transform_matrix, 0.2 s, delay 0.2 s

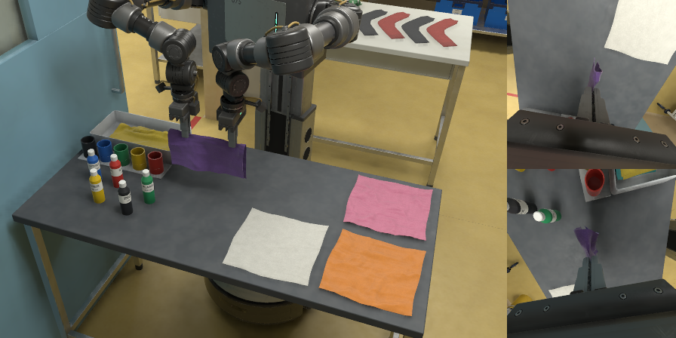R 409 -74 222, 0 0 -100, -98 -21 0, 2. L 377 77 222, 0 0 -100, 98 21 0, 2. Base. Camera 1502 806 1142, -69 -40 -61, -51 86 1
right matrix: 0.206 -0.978 -0.004 0.409 -0.979 -0.206 -0.001 -0.074 0.000 0.004 -1.000 0.222; gripper: 0.002
left matrix: -0.207 0.978 -0.001 0.377 0.978 0.207 -0.004 0.077 -0.004 -0.001 -1.000 0.222; gripper: 0.002
base: 0.000 0.000 0.000

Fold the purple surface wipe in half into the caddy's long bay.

right matrix: 0.207 -0.978 -0.002 0.408 -0.978 -0.207 -0.001 -0.078 0.001 0.002 -1.000 0.222; gripper: 0.004
left matrix: -0.207 0.978 -0.001 0.376 0.978 0.207 0.001 0.074 0.001 -0.001 -1.000 0.222; gripper: 0.003
base: -0.015 0.001 -0.176
